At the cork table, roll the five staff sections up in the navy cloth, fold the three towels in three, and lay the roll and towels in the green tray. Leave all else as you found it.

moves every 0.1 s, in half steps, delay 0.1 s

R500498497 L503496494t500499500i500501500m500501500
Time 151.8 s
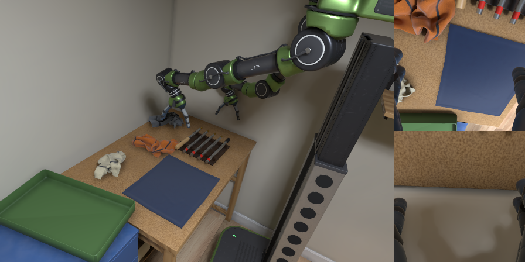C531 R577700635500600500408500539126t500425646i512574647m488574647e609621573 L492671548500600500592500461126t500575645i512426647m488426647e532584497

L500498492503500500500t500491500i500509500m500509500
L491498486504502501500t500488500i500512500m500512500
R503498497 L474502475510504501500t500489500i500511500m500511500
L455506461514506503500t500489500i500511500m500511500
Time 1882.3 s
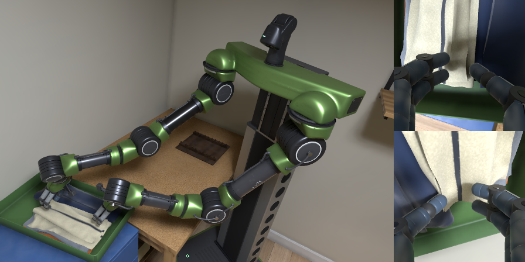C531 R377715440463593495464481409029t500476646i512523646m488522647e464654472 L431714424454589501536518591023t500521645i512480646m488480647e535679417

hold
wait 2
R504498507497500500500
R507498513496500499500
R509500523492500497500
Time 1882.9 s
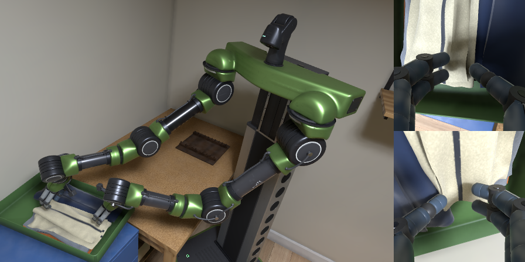C531 R377715440463593495464481409029t500476646i512523646m488522647e465654472 L431714424454589501536518591023t500521645i512480646m488480647e535679417

R510502527490498496500
R507508524489498497500
R506512517489498497500
R504514507490498499500
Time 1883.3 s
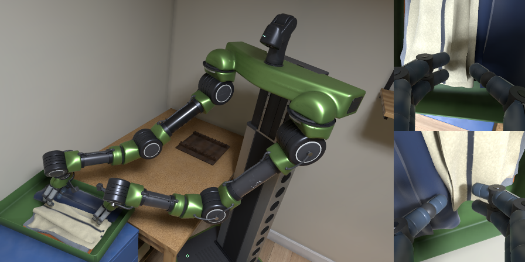C531 R378716444465593489464476410029t500476646i512523646m488522647e466660477 L431714424454589501536518591023t500521645i512480646m488480647e535679417

R504514501493498499500
R503508497494498500500
R503504497
R501502493494500500500
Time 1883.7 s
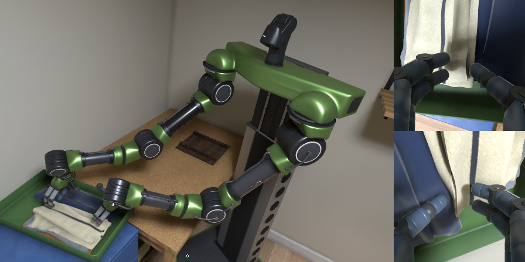C531 R378719444466593485465472411029t500476646i512523646m488522647e467662479 L431714424454589501536518591023t500521645i512480646m488480647e535679417

R499502487493500501500
R497502483490500501500
R494502480489500503500
R496504479489500503500
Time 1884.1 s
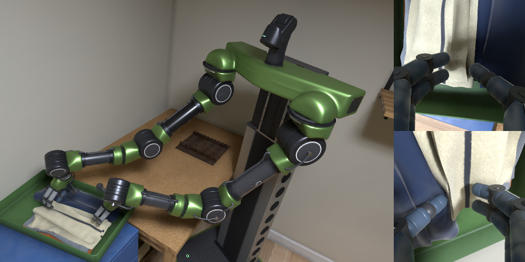C531 R377719441466592480465468412029t500476646i512523646m488522647e466661479 L431714424454589501536518591023t500521645i512480646m488480647e535679417

R496506479489500503500
R497506480490500504500
R497506480490500504500
R500504486
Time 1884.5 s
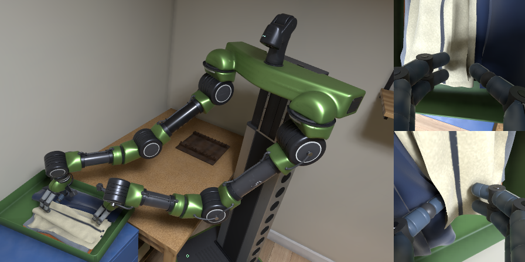C531 R376720438464590475465462414029t500476646i512523646m488522647e466661479 L431714424454589501536518591023t500521645i512480646m488480647e535679417

R500502492496500501500
R501492496
R503484500503500500500t500500499
R506474503510500501500
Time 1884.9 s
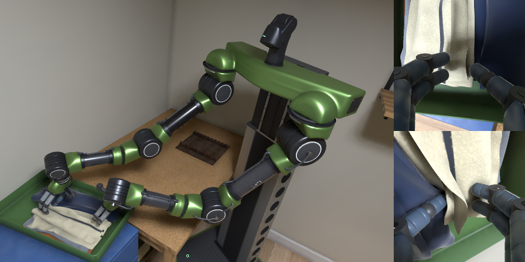C531 R375720437463589473466460415029t500476646i512523646m488522647e466660478 L431714424454589501536518591023t500521645i512480646m488480647e535679417

R506470506517502500500
R507472507523502500500
R509478508524502498500
R510486510523502500500t500500501
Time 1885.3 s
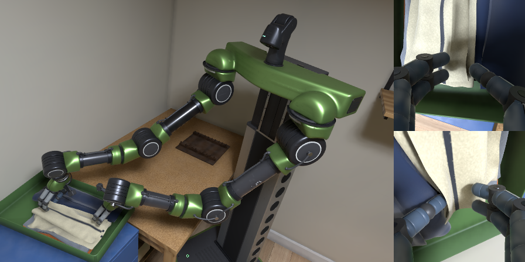C531 R376716438463591482465469412029t500476645i512523646m488522647e465658476 L431714424454589501536518591023t500521645i512480646m488480647e535679417

R510492510521502501500
R507494507517502500500
R507496504511502500500
hold
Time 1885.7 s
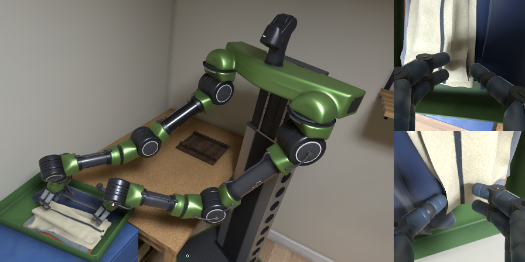C531 R377716439463593493464479409029t500476646i512523646m488522647e465655473 L431714424454589501536518591023t500521645i512480646m488480647e535679417

R504496501503500500500
hold
hold
R504498501
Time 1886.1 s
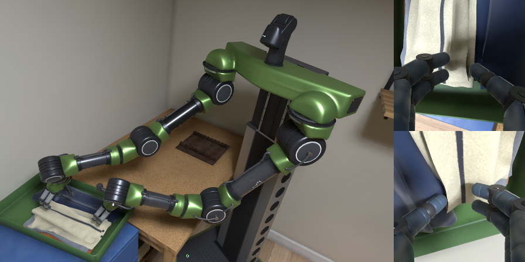C531 R377715440464593495464481409029t500476646i512523646m488522647e464653472 L431714424454589501536518591023t500521645i512480646m488480647e535679417

hold
hold
hold
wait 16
R504498501
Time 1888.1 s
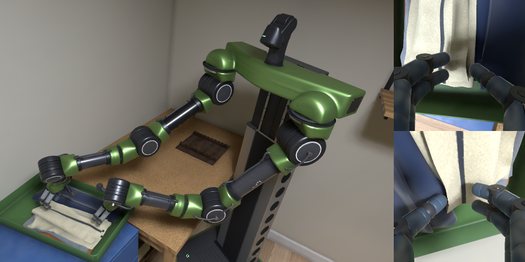C531 R377715440464593495464481409029t500476646i512523646m488522647e464653472 L431714424454589501536518591023t500521645i512480646m488480647e535679417

R504506501e497504497 L503506500e496506499
R504516501e497514497 L503516500e496516499
R504522501e497518497 L503522500e496522499
R503514500 L503516500
hold
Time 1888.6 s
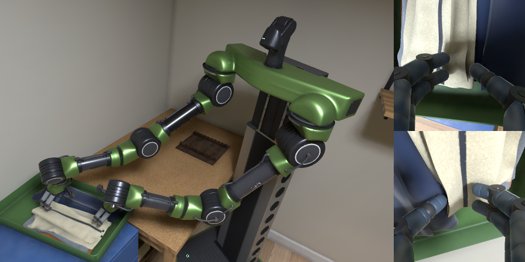C531 R377718440464593495464481409029t500476646i512523646m488522647e464656472 L431716424454589501536518591023t500521645i512480646m488480647e535681417

L503500500
hold
hold
R504498501501500501500 L501500499
R504500501 L501502499501500499500
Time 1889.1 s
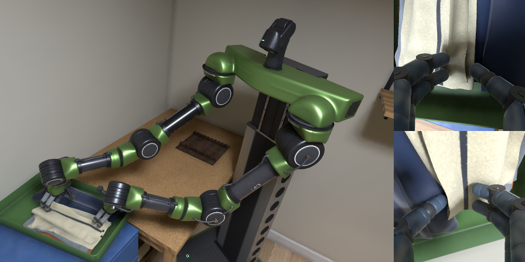C531 R377719440464593495464481409029t500476646i512523646m488522647e464657472 L431717424454589501536518591023t500521645i512480646m488480647e535682417

R507502501504500501500 L501506499503500497500
R507502501506502503500 L501508499504500496500
R507504501508502503500 L501510499503500494500
R507504501508502503500 L501510499503500494500
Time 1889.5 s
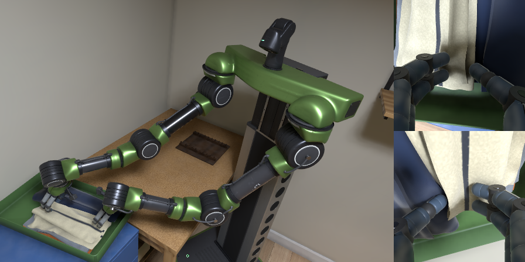C531 R377720440463593498463483409029t500476646i512523646m488522647e465657471 L431718424455589503537516592023t500521645i512480646m488480647e534681416

hold
R507500501504500501500 L503506500
L503502500
hold
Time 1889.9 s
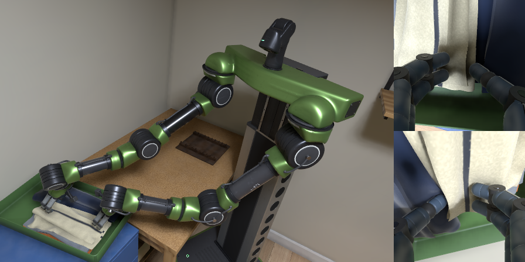C531 R377720440462592501463486408029t500476646i512523646m488522647e465656471 L431720424457590503537514592023t500521645i512480646m488480647e533681416

R504498501
hold
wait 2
L503502500
L503506500
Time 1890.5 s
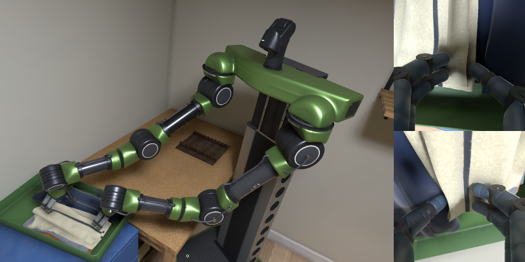C531 R378721440462592501463486408029t500476646i512523646m488522647e465656470 L431720424457590503537514592023t500521645i512480646m488480647e533681416

hold
hold
hold
Rt500505500i500496500m500495500 Lt500496500i500504500m500504500
R506498503t500506500m500494500 L504496501t500495500m500505500
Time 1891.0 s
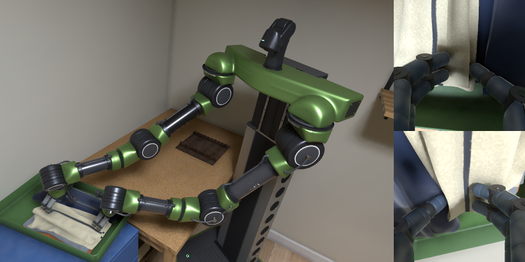C531 R378721440462592501463486408029t500476646i512523646m488522647e465656470 L431721424457590503537514592023t500521645i512480646m488480647e533681416

R506498506t500506499i500495500 L503498503t500495500i500505500m500505500
R507498507t500506500i500495500m500494500 L504500504t500495500i500505500m500505500
Rt500505500i500495500m500494500 L504502504t500495500i500505500m500505500
R506496506t500505500i500495500m500494499 Lt500495500i500505500m500505500
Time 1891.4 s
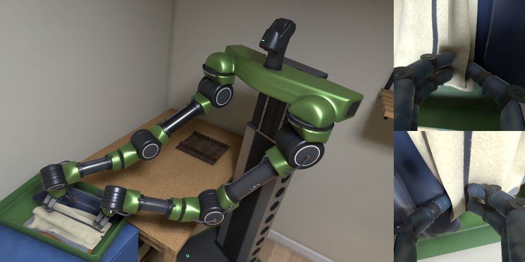C531 R378721441462592501463486408017t500483645i512518646m488516647e465657471 L431721424457590503537514592013t500515645i512485646m488485647e533681416

Rt500505500i500495500m500494499 L503498503t500495500i500505500m500506500
R506496506t500505500i500495500m500494500 L503498503t500495500i500505500m500506500
Rt500505500i500495500 L504498504t500495500i500505500m500506500
R506498506t500505500i500495500m500495500 Lt500494500i500505500m500507499
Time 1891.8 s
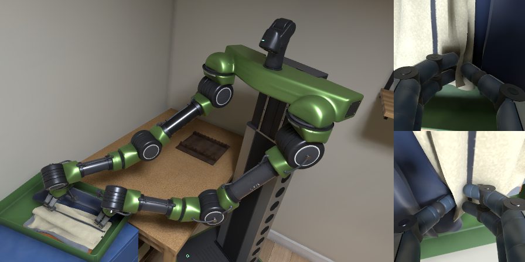C531 R378720441462592501463486408004t500489646i512512647m488509647e466658471 L431721425457590503537514592002t500510646i512491647m488491647e534681417

Rt500506500i500495500m500494500 Lt500493500i500506500m500508499
R504498504t500506499i500494499m500493499 L504498501t500498499i500507499m500509498
Rt500502499i500493500m500492499 Lt500496498i500506498m500506498
Ri500493499m500496498 Lt500485493i500511495m500513494
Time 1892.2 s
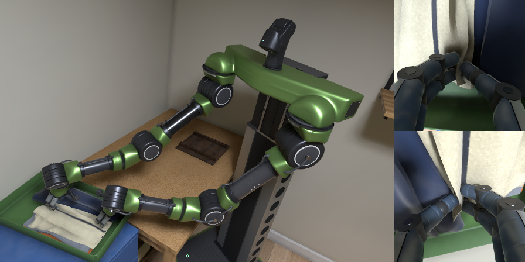C531 R378721442462592501463486408001t500491647i512509648m488508649e466659472 L431721425457590503537514592000t500509648i512492649m488492649e534681417

R504498501i500492499 Lt500476488i500516491m500518490
Rt500510496i500494497m500491496 Lt500470483i500522488m500523487
Rt500519491i500488493m500484493
Rt500526486i500482490m500478490 Lt500472484i500522489
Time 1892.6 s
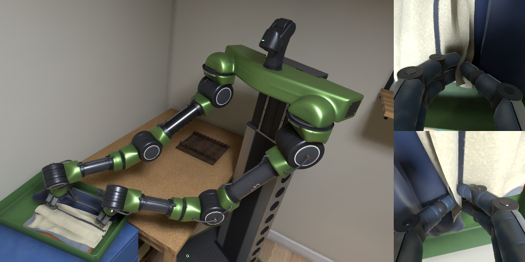C531 R378721442462592501463486408000t500489647i512506648m488507648e466659472 L431721425457590503537514592000t500508647i512492648m488493648e534681417

Rt500528484i500481489m500477488
hold
Rt500527485 Lm500523488
Ri500482490
R503494500 L501496499
R503490500497500500500 L501492499499500499500
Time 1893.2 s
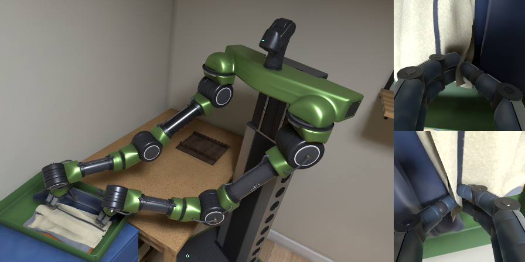C531 R378721442462592501463486408000t500490647i512505647m488507648e466659472 L431721425457590503537514592000t500508647i512492648m488493648e534681417

R501482499494500500500 L500484497496500499500
R501474499490500499500 L500472494490498499500
R500466497487498499500 L499464493486498497500
R500462497486498497500 L499460490486498497500
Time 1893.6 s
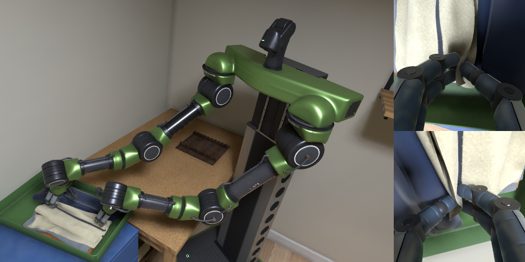C531 R378718441462593498463483409000t500490647i512505647m488507648e466660473 L431718425458591500537517591000t500508647i512492648m488493648e533681417

R501466496486498497500 L497464492486498497500
R500474497 L499472493490500499500
R503484497493500499500 L500482497493500499500
hold
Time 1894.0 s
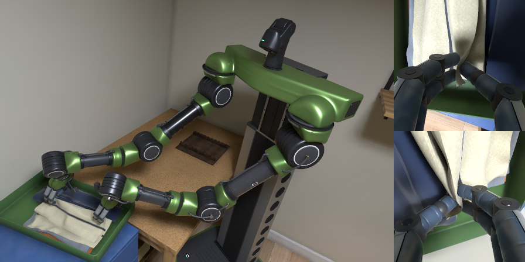C531 R378713441463593491464477410000t500490647i512505647m488507648e466661475 L430713423459591493537523590000t500508647i512492648m488493648e531679418

hold
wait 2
R501494499499498499500 L501494496499500501500
R503492497496498499500 L501488493496500501500
R503486497494498497500 L501478487493500504500
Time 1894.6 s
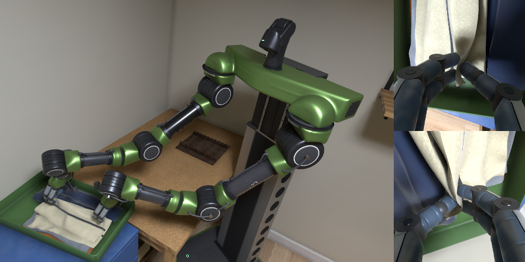C531 R378712440464593489464475410000t500490647i512505647m488507648e466661475 L430712423460591492536524590000t500508647i512492648m488493648e530678418

R504482496492498497500 L501472487490500504500
R501482496492498497500 L501474487
R503486497492498497500 L501480490493500501500
L501488493496500501500
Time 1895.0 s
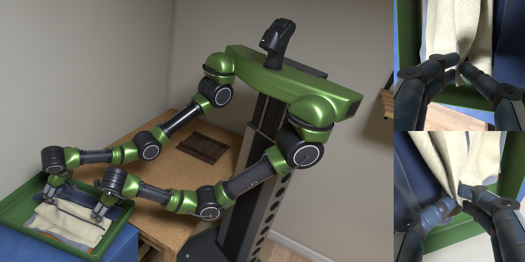C531 R378710440466593485465472411000t500490646i512505647m488507648e466661476 L430708421458590488536529589000t500508647i512492648m488493648e530678418

hold
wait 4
R503496500t500524486i500484491m500479489
R504494501t500510493i500497496m500494494
R504494504499500501500t500491498i500514499m500512498
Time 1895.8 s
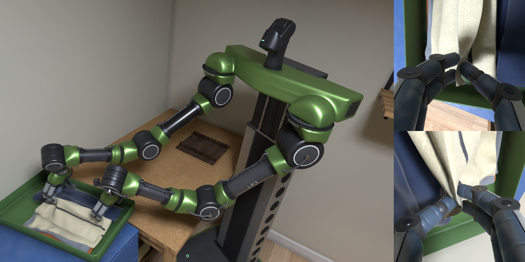C531 R378709439467593483465471411000t500490646i512505647m488507648e465661476 L430707420457589486536531588000t500508647i512492648m488493648e530678418

R506494506t500483500i500520500m500519499
R506496506497500500500t500480501i500521501m500520500
R504494504t500488501i500512501m500512501
R504494504499500501500t500496500i500504500m500504500
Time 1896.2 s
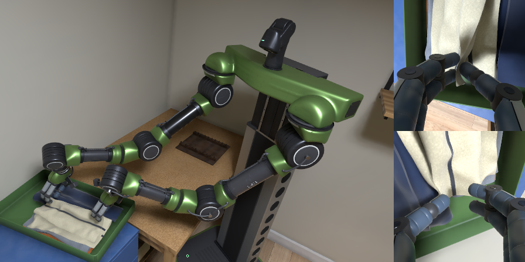C531 R378709440466592482465470411033t500474645i512525646m488524646e466663477 L430707420457589486536531588000t500508647i512492648m488493648e530678418

R504494504499500501500
R504496504497500503500
R504496504
R504496504
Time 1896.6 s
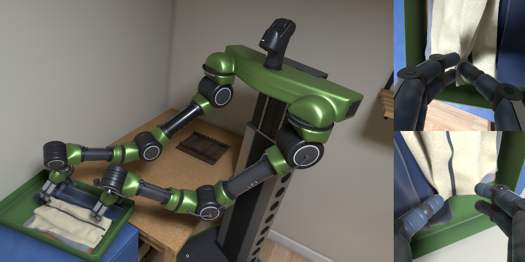C531 R378708441466592481465469412037t500472645i512526646m488526646e466664478 L430707420457589486536531588000t500508647i512492648m488493648e530678418

R504494504499500501500
R504494504
R504494504497500500500
R504494504
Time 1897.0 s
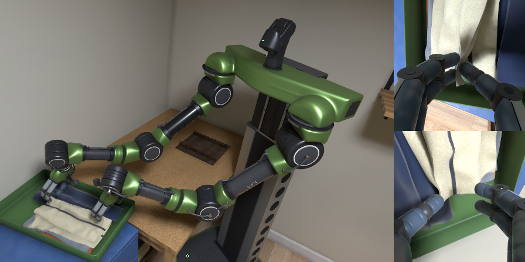C531 R378708442465591480465467412037t500472645i512526646m488526646e467665479 L430707420457589486536531588000t500508647i512492648m488493648e530678418

R504494504497500500500
hold
hold
hold
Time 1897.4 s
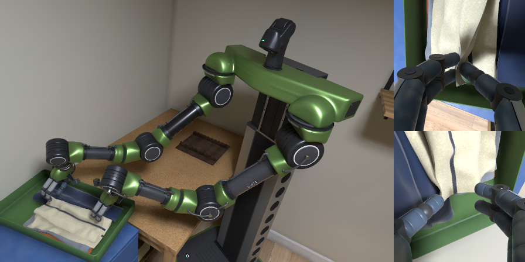C531 R379707442465591478465466413037t500472645i512526646m488526646e467666480 L430707420457589486536531588000t500508647i512492648m488493648e530678418

R507498501497500500500
R508500503494500500500
R514502506489498500500
R520504508483496500500
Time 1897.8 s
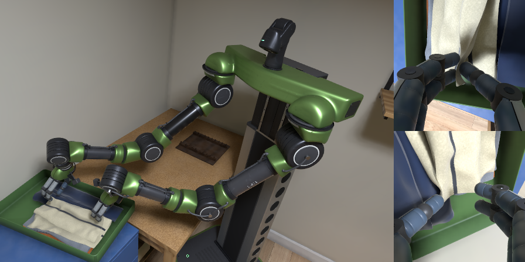C531 R379708442465591477465464413037t500472645i512526646m488526646e468668481 L430707420457589486536531588000t500508647i512492648m488493648e530678418

R526504511479494499500
R530506513473492499500
R530506513472492497500
R530508513472492497500
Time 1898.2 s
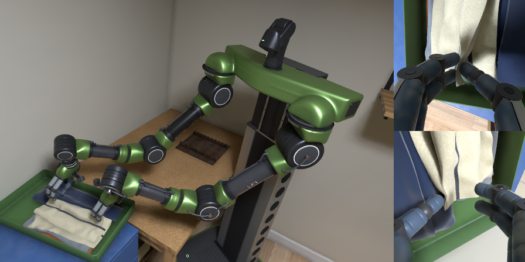C531 R383708444466588466467455417037t500472645i512526646m488526646e471673485 L430707420457589486536531588000t500508647i512492648m488493648e530678418

R527506513473494499500
R526506511476494499500
R520504508482496499500
R514502506487496499500
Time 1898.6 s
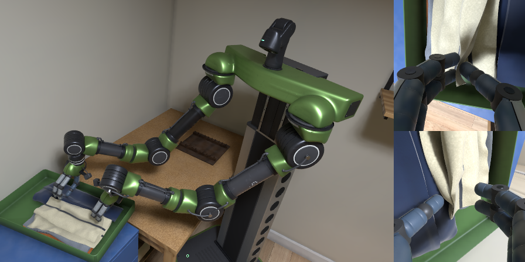C531 R387710446469581449470441425037t500472645i512526646m488526646e476681492 L430707420457589486536531588000t500508647i512492648m488493648e530678418

hold
hold
hold
R504500499
